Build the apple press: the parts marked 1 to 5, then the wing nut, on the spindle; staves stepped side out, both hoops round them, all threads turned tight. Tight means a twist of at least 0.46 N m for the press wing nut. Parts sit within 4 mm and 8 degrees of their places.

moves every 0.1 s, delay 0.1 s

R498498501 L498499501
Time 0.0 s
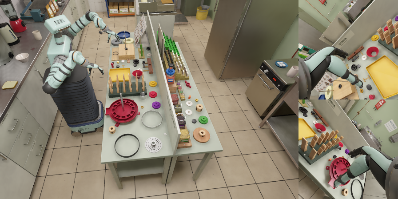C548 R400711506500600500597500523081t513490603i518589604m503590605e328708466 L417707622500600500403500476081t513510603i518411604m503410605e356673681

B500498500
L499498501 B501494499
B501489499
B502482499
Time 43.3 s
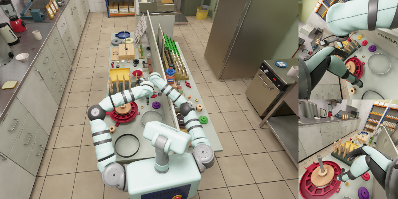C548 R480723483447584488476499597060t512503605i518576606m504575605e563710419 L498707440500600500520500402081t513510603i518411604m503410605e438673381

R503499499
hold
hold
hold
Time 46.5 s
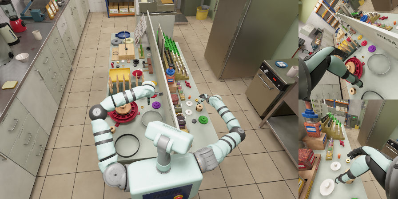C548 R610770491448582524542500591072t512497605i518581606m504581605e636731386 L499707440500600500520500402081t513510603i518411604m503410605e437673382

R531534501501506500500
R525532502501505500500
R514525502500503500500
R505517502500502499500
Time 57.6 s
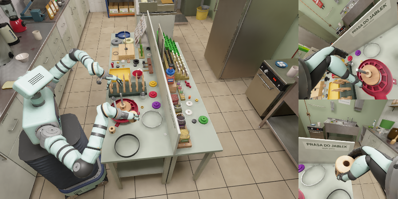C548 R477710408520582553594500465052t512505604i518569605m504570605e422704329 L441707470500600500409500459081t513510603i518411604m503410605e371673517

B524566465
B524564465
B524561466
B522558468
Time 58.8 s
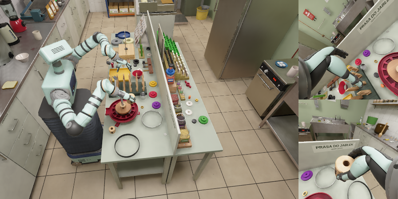C548 R471710444534582546581500441052t514505605i518569605m504570605e397704381 L454707513500600500401500485081t513510603i518411604m503410605e398673577

B507519490
B504513493
B502506496
hold
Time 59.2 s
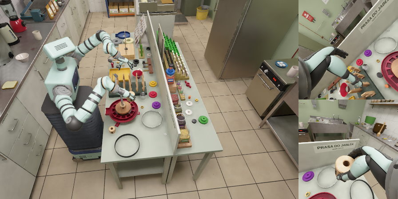C548 R471710449535582545579500438052t513504604i518569605m504569605e395704388 L456707518500600500401500489081t513510603i518411604m503410605e402673584

hold
hold
hold
hold
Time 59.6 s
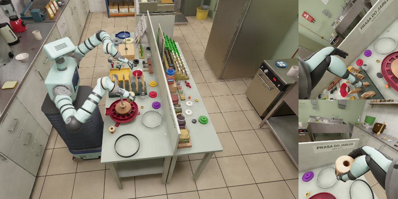C548 R471710448535582545579500438052t513504604i518569605m504569605e395704388 L456707517500600500401500489081t513510603i518411604m503410605e402673583

R494499510500496500500
R488500516500492500500
R484501520499488500500
R482501522499485500500
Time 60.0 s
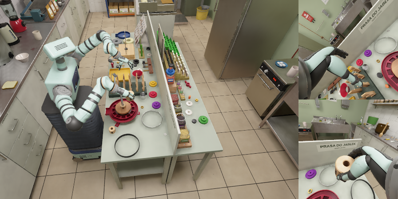C548 R469710452533582547582500443052t513504604i518569605m504569605e395704388 L456707518500600500401500489081t513510603i518411604m503410605e402673584

R483501523500483500500
R485502523500482500500
R485503522499482500500
R486503521499482500500
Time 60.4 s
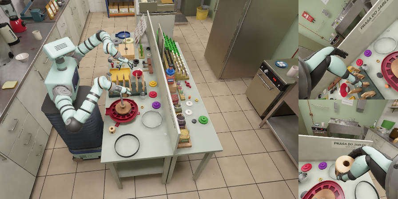C548 R461712462519583553595499468052t513504604i518569605m504569605e395707388 L456707517500600500401500489081t513510603i518411604m503410605e402673584

R486504520500483501500
R487505520500483501500
R487507521500482500500
R487508521499482500500e510518506
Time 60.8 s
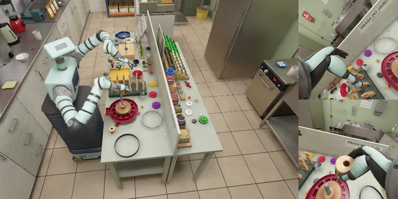C548 R455715470505583555600500490052t513504604i518569605m504569605e396710388 L456707517500600500401500489081t513510603i518411604m503410605e402673584

R487510521499483500500
R488513521500483500500
R490516517500486500500
R492516512500489499500
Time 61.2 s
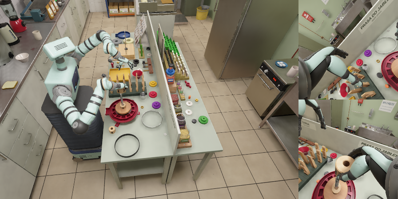C548 R449721479489584554598500520052t513504604i518569605m504569605e400719392 L456707518500600500401500489081t513510603i518411604m503410605e402673584

R495511507500493500500
R498505503500497500500
R499501501500499500500
hold
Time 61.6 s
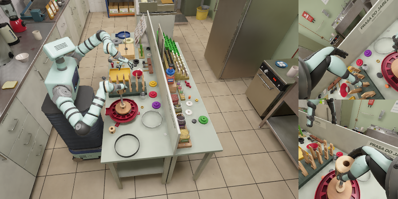C548 R447726482485584553596499528052t513504604i518569605m504569605e401722392 L456707517500600500401500489081t513510603i518411604m503410605e402673583

hold
hold
hold
R497504499498500500500
R496510497497500501500
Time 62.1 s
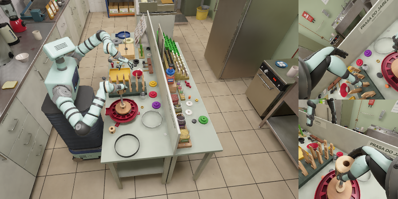C548 R447727481485584552596500529052t513504604i518569605m504569605e400722392 L456707518500600500401500489081t513510603i518411604m503410605e402673584

R497513498
R498516500
R498524501
R498534501e493527500
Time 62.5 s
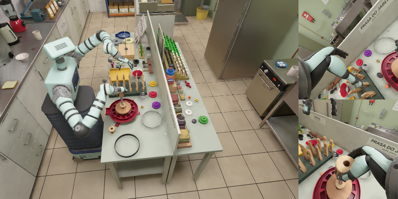C548 R447736481484585551596501529052t513505605i518569605m504570605e398727391 L456707518500600500401500489081t513510603i518411604m503410605e402673584

R498539500e492532501
R498541500
R498540500
R498536500
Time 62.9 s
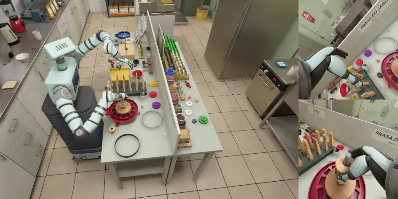C548 R447752481484585551596501529052t513505605i518569605m504570605e395737391 L456707518500600500401500489081t513510603i518411604m503410605e402673584

R498526500
R498516500
R498507500
hold
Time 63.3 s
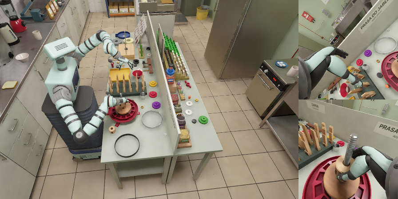C548 R447762481484585551596501529052t513505605i518569605m504570605e391745392 L456707518500600500401500489081t513510603i518411604m503410605e402673583

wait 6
Rt500514499i499491499m500494499
Rt500502500i500498500m500499500
Rt500499500i500501500m500501500
Rt500498500i500501500m500501500
R499498501t500498500i500501500m500502500
Rt500497500i500502500m500502500
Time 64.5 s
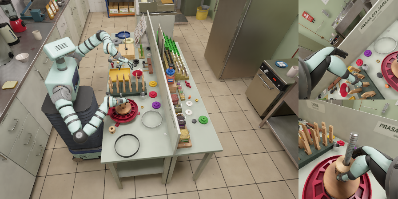C548 R447762481484585551596501529057t513503605i518572605m504572605e391745392 L456707517500600500401500489081t513510603i518411604m503410605e402673583

Rt500494500i500508500m500507500
Rt500496500i500507500
Rt500499500
hold
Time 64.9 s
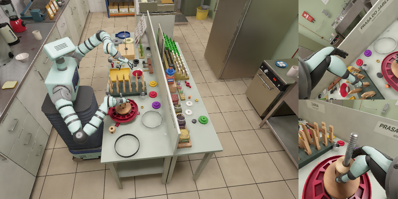C548 R447762481484585550596501529068t513499605i518579605m504579605e392745392 L456707517500600500401500489081t513510603i518411604m503410605e402673583

Ri499500500
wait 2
R500490495t500498500i500502500m500502500
R501482488t500502500i500498500m500498500
R499482478t500506501i500495501
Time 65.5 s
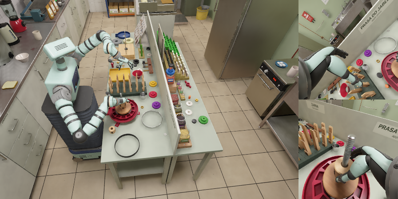C548 R447759478484585551596501529069t513499605i518580605m504580605e391741390 L456707518500600500401500489081t513510603i518411604m503410605e402673583

R495487469499499499500t500502500i500498500m500498500
R491499462t500506500i500495500m500498500
R487511459498498499500t500499500i500501500m500499500e463496482
R485517459497498499500
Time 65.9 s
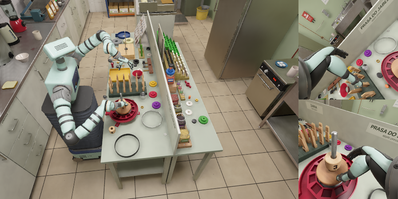C548 R444759462484586549595500530060t513504605i517575605m504577605e378736381 L456707517500600500401500489081t513510603i518411604m503410605e402673583

R484518461497498500500t500497500
R483521463497498500500
R481524465497498499500e464509495
R480527467
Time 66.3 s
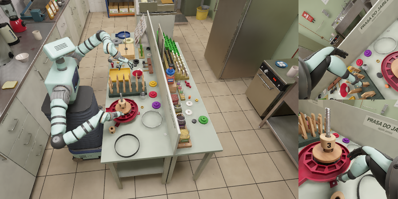C548 R438768445484588545594500533064t513501605i517577606m504577605e361736376 L456707518500600500401500489081t513510603i518411604m503410605e403673584

R481529469498498500500
R482530474497498500500
R485529482m500501500
R489524492498499499500
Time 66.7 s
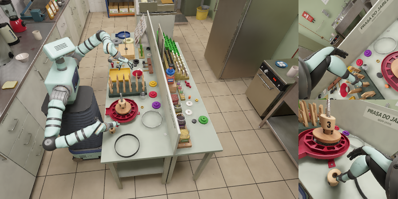C548 R431782433484589543594500535064t513501605i517577606m504577605e348743377 L456707517500600500401500489081t513510603i518411604m503410605e403673584

R493516500
R497507502
R499501502
hold
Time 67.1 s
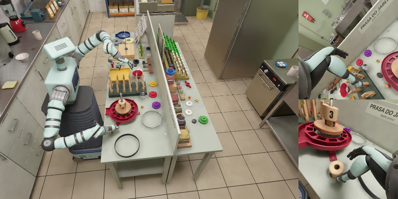C548 R429787432484589542594500535064t513501605i517577606m504578605e346745378 L456707518500600500401500489081t513510603i518411604m503410605e403673584

R499498501
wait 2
R497505505
R496513508t500501500i500498500m500497500
R496517509t500503500i500496500m500495500e499516507
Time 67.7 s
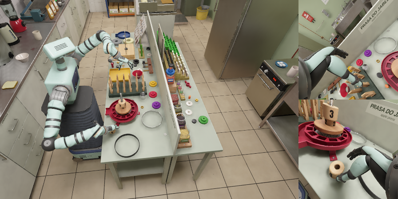C548 R429789434484589542594500535064t513501605i517577606m504578605e346747379 L456707517500600500401500489081t513510603i518411604m503410605e403673584

R496517510e499517508
R496515509t500503500i500496500m500495500
R497512507t500503500i500496500m500495500
R498506505i500496500m500495500
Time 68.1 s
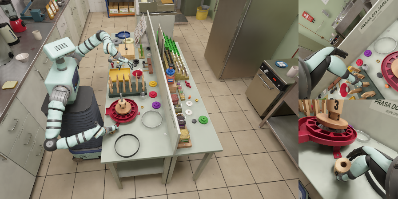C548 R427797437484589542593500536056t513504605i517573606m504572605e345753382 L456707517500600500401500489081t513510603i518411604m503410605e403673584

Rt500503500i500496500m500495500
Ri500495500m500495500
Rt500503500m500495500
Rt500503500i500495500m500495500
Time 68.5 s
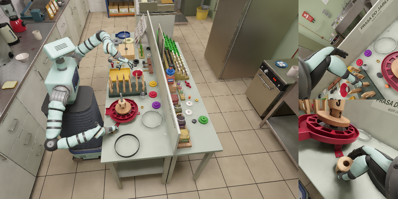C548 R427798438484589542594500535048t513507605i517568606m504566605e345754382 L456707517500600500401500489081t513510603i518411604m503410605e403673584

Rt500498500i500495500m499500500
Rt500506499m500498499
Rt501516499i500492499m500496499
R499496501t501525497i500488497m500493498
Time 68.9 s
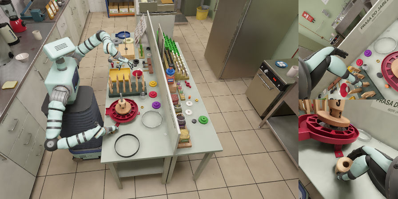C548 R427798438484589542594500535046t513506605i517565606m503565605e345754382 L456707517500600500401500489081t513510603i518411604m503410605e403673584

R499486501t501522497
R500474503t501523496i499485497m500490498
R502461507500499500500
R504451511t502522496
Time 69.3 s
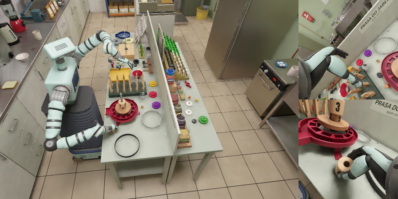C548 R428790439484589542593500536043t513509605i518565605m503564605e348747379 L456707517500600500401500489081t513510603i518411604m503410605e403673584

R506448515500498500500i500485497e522473491
R508449518
R509450520501498500500
R509450521501498500500
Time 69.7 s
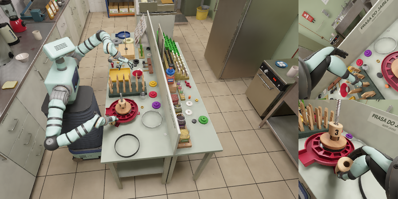C548 R430771444483590541593500537043t513509604i518564605m503564605e355738376 L456707517500600500401500489081t513510603i518411604m503410605e402673584

R509450522500498500500
R509451523500498500500e530470502
R508451523501498500500
R508451523501498500500
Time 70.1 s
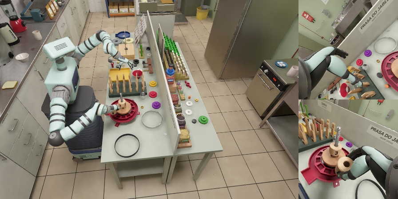C548 R435747455481590541591501541043t513509604i518564605m503564605e372719377 L456707517500600500401500489081t513510603i518411604m503410605e402673584

R509452525500498499500
R511454528501498499500e540490516
R514462534e548502522
R517473539501498499500e551504528
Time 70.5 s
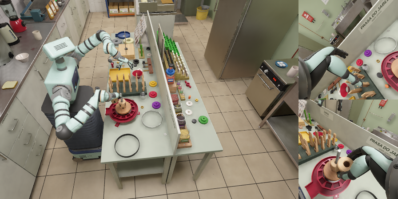C548 R439730464480589540590501543043t513509604i518564605m503564605e383713381 L456707517500600500401500489081t513510603i518411604m503410605e402673584

R517488537e542505527
R513502529500499499500e529510521
R506507516
R501505506
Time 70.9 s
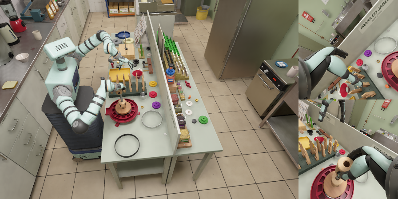C548 R446725479479589540589501545043t513509604i518564605m503564605e401715392 L456707518500600500401500489081t513510603i518411604m503410605e402673583

hold
hold
R499499501
hold
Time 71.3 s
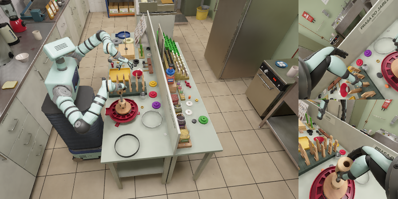C548 R447727480480589540589500545043t513509604i518564605m503564605e402717393 L456707517500600500401500489081t513510603i518411604m503410605e402673583

hold
hold
hold
R498500501498500499500
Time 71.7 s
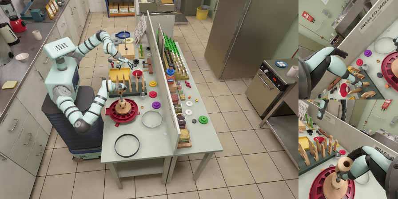C548 R447727481480589540589500545043t513509604i518564605m503564605e402717393 L456707518500600500401500489081t513510603i518411604m503410605e402673583

R498502502496500498500
R498504502496500498500
R498506502
R498510501499500499500
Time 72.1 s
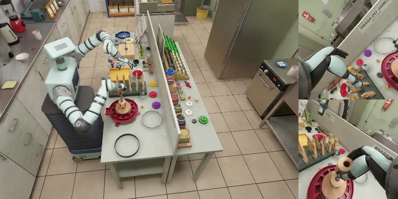C548 R447729481482592536589500545043t513509604i518564605m503564605e402717393 L456707518500600500401500489081t513510603i518411604m503410605e402673583

R498515501
R499523501
R498532500
R497533500
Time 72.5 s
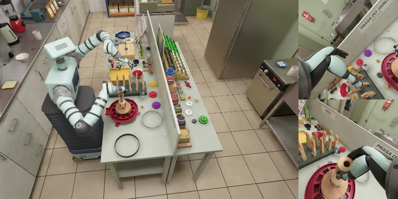C548 R447740481483592536589499545043t513509604i518564605m503564605e400723392 L456707518500600500401500489081t513510603i518411604m503410605e402673583

R498531500
R498523500
R497513501
R497505501t501522497m501490497
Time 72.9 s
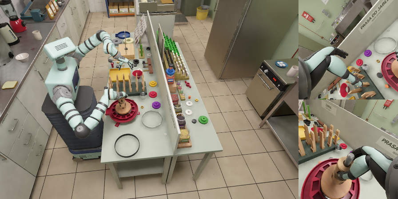C548 R447751481483592536589499545043t513509604i518565605m503564605e398729391 L456707518500600500401500489081t513510603i518411604m503410605e402673583

R498501500
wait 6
Rt501519497i498487497m501491497
Rt500508499i499494499m500496499
Rt500499500i501500500m500501500
Ri501501500
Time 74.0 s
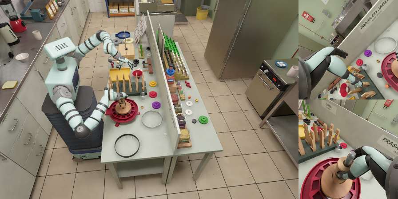C548 R447751481483592536589500545044t513509604i518566605m503565605e398729391 L456707518500600500401500489081t513510603i518411604m503410605e402673583

Rt500498500i500501500m500501500
R499498501t500498500i500501500m500502500
Rt500496500i500504500m500504500
Rt500495500i500509500m500509500
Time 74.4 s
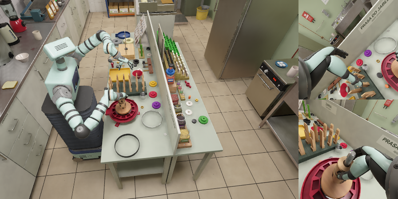C548 R447751481482592536589500545049t513507604i519568605m503568605e398729392 L456707517500600500401500489081t513510603i518411604m503410605e402673583

Rt500497500i499507500m500507500
Rt500499500
Rm500501500
hold
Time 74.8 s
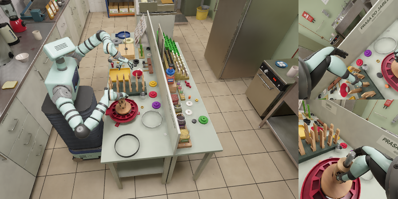C548 R447751481482592536589500545059t513503604i518575605m503575605e398729392 L456707517500600500401500489081t513510603i518411604m503410605e402673583

hold
R500487496t500499500i500502500m500502500
R502476490
R506468480500501500500
R508465470t500499500
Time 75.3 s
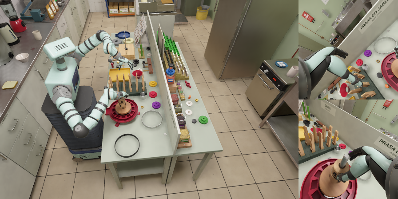C548 R449743476483592536590500544062t513503605i518577606m503577605e397723389 L456707518500600500401500489081t513510603i518411604m503410605e402673583

R509467462500502500500
R510471458499503500500
R511474456499503500500
R512476455500503500500e488489494
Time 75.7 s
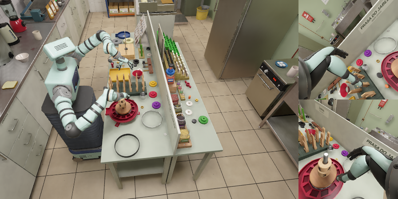C548 R454730457484592536591500541062t513502605i518577605m503577605e389714384 L456707517500600500401500489081t513510603i518411604m503410605e402673584

R512476456500503500500
R511478459499503500500
R508482467
R505486477499501500500
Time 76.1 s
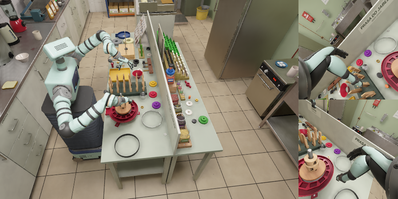C548 R459722440485592537593500538062t513502605i518577605m503577605e385710382 L456707517500600500401500489081t513510603i518411604m503410605e402673584

R502492489500501500500
hold
hold
hold
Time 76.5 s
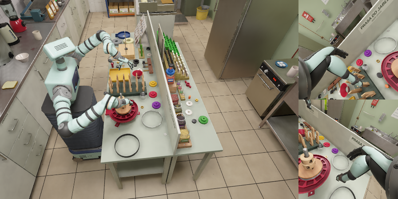C548 R460720436485592537593500537062t513502605i518577605m503577605e385709382 L456707517500600500401500489081t513510603i518411604m503410605e402673584

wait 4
R498496501 L498496501
R497489501500500499500e499491501 L497489501e495487497
R497480501e498481501 L497480501500500499500e490475496
R497474501e500477503 L496472501e490471495
